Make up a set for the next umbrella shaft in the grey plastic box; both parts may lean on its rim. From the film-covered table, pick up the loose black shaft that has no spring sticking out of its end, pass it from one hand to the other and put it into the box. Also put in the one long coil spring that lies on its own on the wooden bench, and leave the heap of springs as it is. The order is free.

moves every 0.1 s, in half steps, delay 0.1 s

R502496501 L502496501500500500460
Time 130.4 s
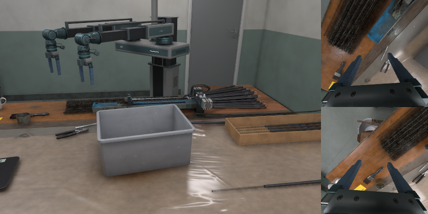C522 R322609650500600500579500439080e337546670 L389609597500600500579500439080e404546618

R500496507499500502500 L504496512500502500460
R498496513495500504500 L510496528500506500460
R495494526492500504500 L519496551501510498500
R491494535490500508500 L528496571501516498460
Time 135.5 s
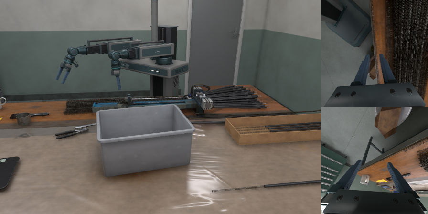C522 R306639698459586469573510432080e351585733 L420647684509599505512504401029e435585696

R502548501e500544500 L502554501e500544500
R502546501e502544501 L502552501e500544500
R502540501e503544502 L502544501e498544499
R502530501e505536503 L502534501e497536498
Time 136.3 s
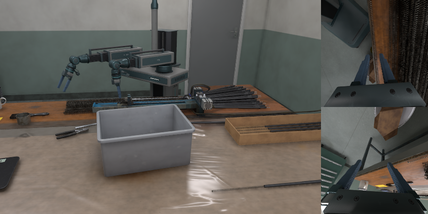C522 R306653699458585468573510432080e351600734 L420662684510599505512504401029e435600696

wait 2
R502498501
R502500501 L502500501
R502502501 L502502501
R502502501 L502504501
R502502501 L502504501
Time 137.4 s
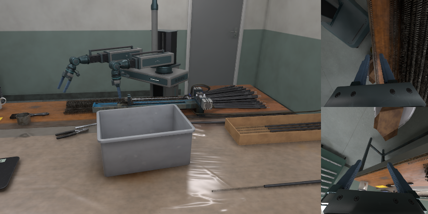C522 R305656698458585468573510432080e351602734 L420665684510599505512504401029e435602696

R502506501 L502508501
R502508501 L502508501
R502498501e500500500 L502498501e500500500
R499500497e502500501 L499500497500500500500
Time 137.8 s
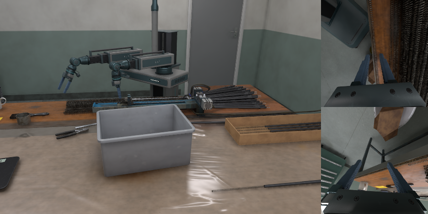C522 R306657699458585468573510432080e352604734 L420666684510599503512502401029e435604697

hold
hold
hold
L500500500504500501471
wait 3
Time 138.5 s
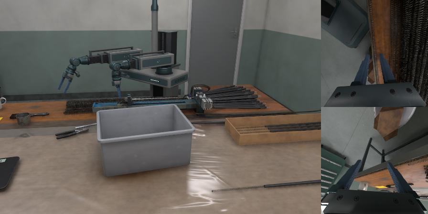C522 R306657699458585468573510432080e351604734 L420666684509600502512501401025e435604697

L499498509
L500498500500500500508
R500498500
hold
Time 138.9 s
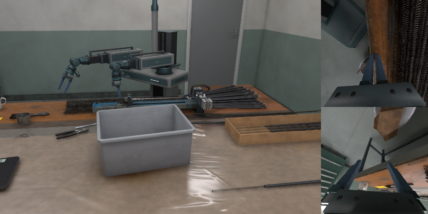C522 R306657699458585468573510432080e351604734 L420666683509600500513499401006e435604697

hold
R500498500 L499498504
hold
hold
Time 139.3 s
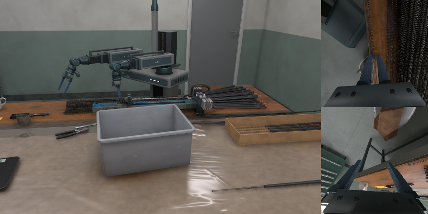C522 R306657699458585468573510432080e351603734 L420666682509600501513500401013e435603697

R500492500 L499492504
R500484500e500486500 L499484504e499486502
R502474501e500476500 L501474503e499476502
R502466501e500470500 L502466501e500470500
R502458501e500462500 L502460501e500462500
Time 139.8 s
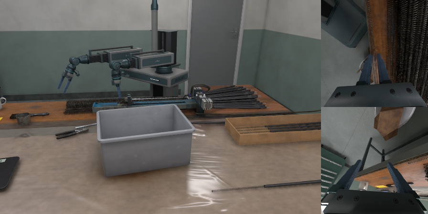C522 R305654698458585468573510432080e351601734 L420663683509600501513500401015e435601697

R502452501e502458501 L502454501e500458500
R502446501e503456502 L502448501e498456499
R502442501e505454503 L502442501e496454499
R502442501e505456503 L502440501e496456499
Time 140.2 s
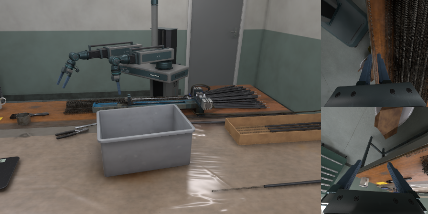C522 R305644698457584467573510432080e352589734 L420653683509600501513500401015e435589697

R502442501e503456502 L500440500e498456499
R502442501e502456501 L500440500e498456499
R502444501e500456500 L502440501e500456500
R502444501e502456501 L502440501e500456500
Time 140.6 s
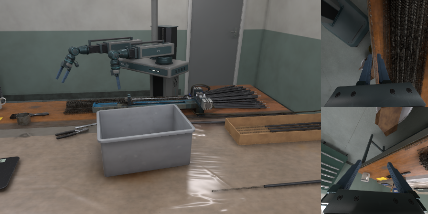C522 R306634698456584467573511432080e352582735 L420644683510599501513500401015e434582697

R502444501e502456501 L502438501e500456500
R502444501e502456501 L502440501e500456500
R502444501e500456500 L502440501e500456500
R502444501e502456501 L502438501e500456500
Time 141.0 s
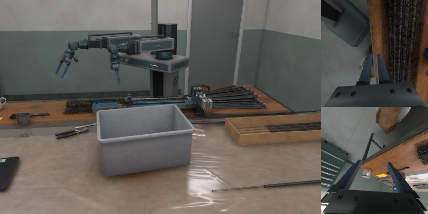C522 R306623699457584467573511432080e352569735 L420633683510599501513500401015e434569697

R502442501e502456501 L502438501e498456499
R502446501e500456500 L502442501e500456500
R502446501e500456500 L502440501e500456500
R500444500e500456500 L502440501e500456500
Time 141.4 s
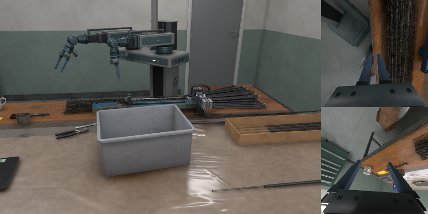C522 R306613699457584467573511432080e352559735 L420623683510600501513500401015e435559697

R502444501e502456501 L502440501e498456499
R502444501e502456501 L502440501e498456499
R502444501e502456501 L502440501e498456499
R502446501e500456500 L502442501e500456500
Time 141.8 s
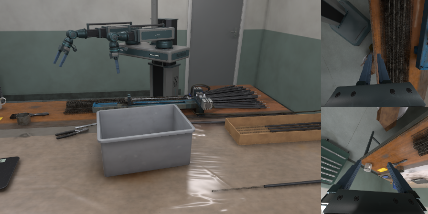C522 R305605699457584467573511432080e352552735 L420614683510599501513500401015e435552697

R502444501e502456501 L502438501e498456499
R502444501e502456501 L502442501e498456499
R502444501e502456501 L502440501e498456499
R502444501e502456501 L502440501e498456499
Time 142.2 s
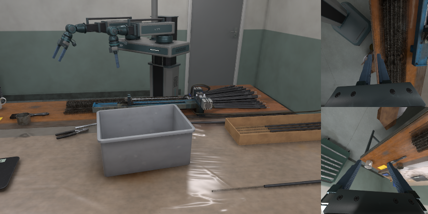C522 R305593699457584467573511432080e352539735 L420603683510600501513500401015e435539697

R502446501e500456500 L502442501e500456500
R502446501e500456500 L502442501e500456500
R503444499e502456501 L502440501e498456499
R503446499e502456501 L503442499e498456499
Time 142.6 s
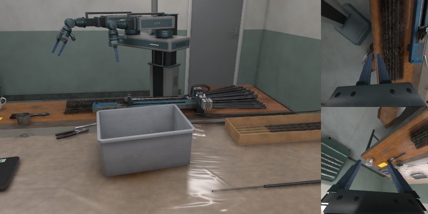C522 R305585698457584467573511432080e352532735 L420594683510600501513500401015e435532697

R502448501e500456500 L503444499e500456500
R502452501e498456499 L502448501e500456500
R502458501e495458497 L502456501e502458501
R502468501e497468498 L502466501e502468501
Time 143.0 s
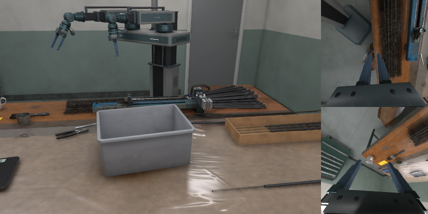C522 R305575698457584467573510432080e352522734 L420584683510600501513500401015e435522697

R502478501e500482500 L502480501e500482500
R502488501e500492500 L502488501e500492500
hold
hold
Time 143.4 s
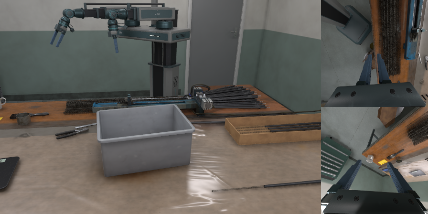C522 R305570698458585468573510432080e351517734 L420580683509600501513500401015e435517697

hold
L502498504504502501515
L503498507508502498500
L504498505507500500500
hold
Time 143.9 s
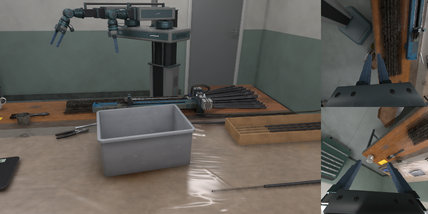C522 R305570698458585468573510432080e351517734 L420579683510599505512504401023e435517695

L502498501500500500500
L502498501
hold
hold
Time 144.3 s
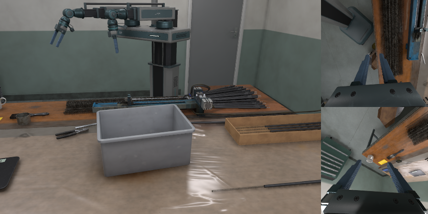C522 R305570698458585468573510432080e351517734 L420579683510599505512504401030e435517695

R502498501 L502500501
R502504501 L502504501
R502512501e500514500 L502512501e498514499
R502520501e500524500 L502520501e500524500
R502528501e502532501 L502528501e500532500
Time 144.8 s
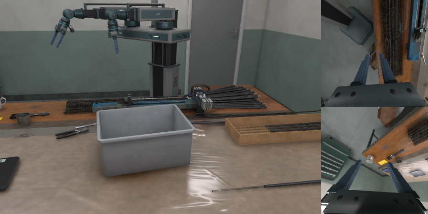C522 R305572698458585468573510432080e351520734 L420581683510599505512504401030e435520695

R502534501e500538500 L502536501e500538500
R503542502e500542500 L502542501e500542500
R503548502e497544498 L502548501e502544501
R502554501e493544496 L502554501e502544501
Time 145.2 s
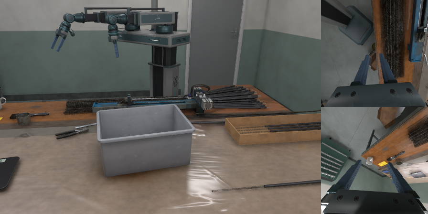C522 R305580698458585468573510432080e351526734 L420589683510599505512504401030e435526695

R502552501e493544496 L502554501e502544501
R502550501e497544498 L502554501e500544500
R502550501e498544499 L502556501e500544500
R502550501e498544499 L502554501e500544500
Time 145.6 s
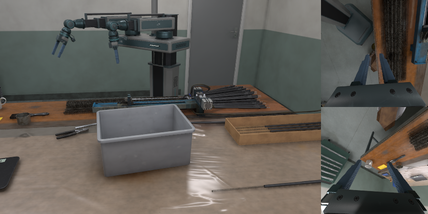C522 R305590698459586469573510432080e351536733 L420599683509599505512504401030e435536696

R502552501e498544499 L502556501e500544500
R502552501e498544499 L502556501e500544500
R502550501e498544499 L502556501e500544500
R502550501e500544500 L502556501e500544500
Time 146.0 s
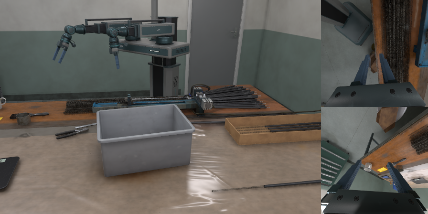C522 R305600698459586469573510432080e350546733 L420609684509599505512504401030e435546696

R502550501e500544500 L502556501e501544498
R502552501e498544499 L503556499e501544498
R502548501e500544500 L503554499e501544498
R502548501e500544500 L502554501e500544500
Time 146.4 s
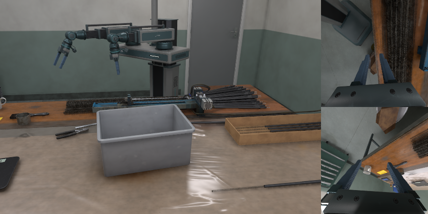C522 R305610698459586469573510432080e350556733 L420619683509599505512504401030e435556696

R502550501e500544500 L502554501e500544500
R502550501e498544499 L502554501e500544500
R502550501e500544500 L502554501e500544500
R502552501e498544499 L502556501e500544500
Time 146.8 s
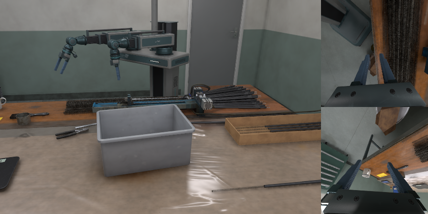C522 R305621698459586469573510432080e351569733 L420630683509599505512504401030e435569695

R502550501e498544499 L502556501e500544500
R502548501e500544500 L502554501e500544500
R502548501e500544500 L502554501e500544500
R502550501e500544500 L502554501e500544500
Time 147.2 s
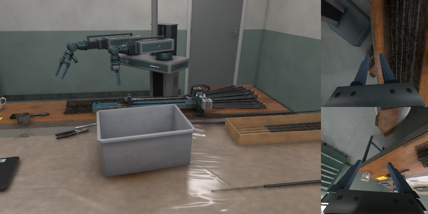C522 R305631698459586469573510432080e351579733 L420640683509599505512504401030e435579696

R502550501e498544499 L502556501e500544500
R502550501e498544499 L502554501e500544500
R502550501e498544499 L502556501e500544500
R502548501e500544500 L502554501e498544499
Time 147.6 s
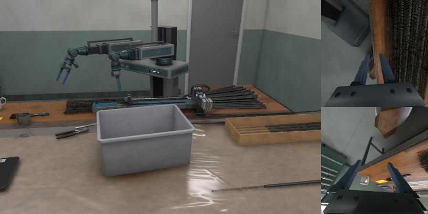C522 R305641698459586469573510432080e351589733 L420650683509599505512504401030e435589696

R502546501e502544501 L502552501e498544499
R502540501e503544502 L500546500e497544498
R503534499e505540503 L500538500e497540498
R503522499e503528502 L502524501e498528499
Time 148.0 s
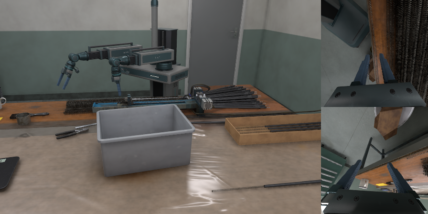C522 R305650699458585468573510432080e351596734 L420659683509599505512504401030e435596695

R502512501e500514500 L502512501e500514500
L502504501
hold
hold
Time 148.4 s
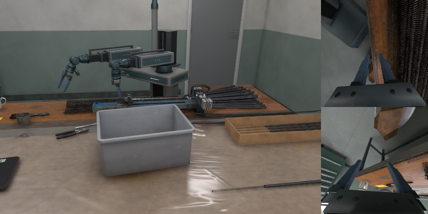C522 R306654698458585468573510432080e351600734 L420663683510599505512504401030e435600695

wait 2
L502500501
R502500501 L502502501
R502504501 L502504501
R500504500 L502506501
R500504500 L502506501
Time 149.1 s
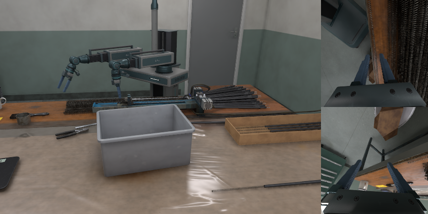C522 R306654699458585468573510432080e351601734 L420663683510599505512504401030e435601695

R502504501 L502506501
R502504501 L502504501
L502502501
hold
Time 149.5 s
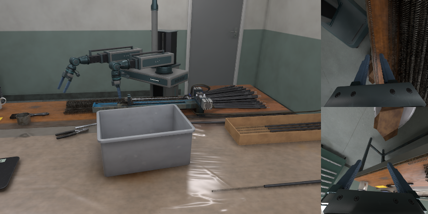C522 R305656698458585468573510432080e351603734 L420665684510599505512504401030e435603695

R502498501
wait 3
L500498500500500500470
hold
L502498501
hold
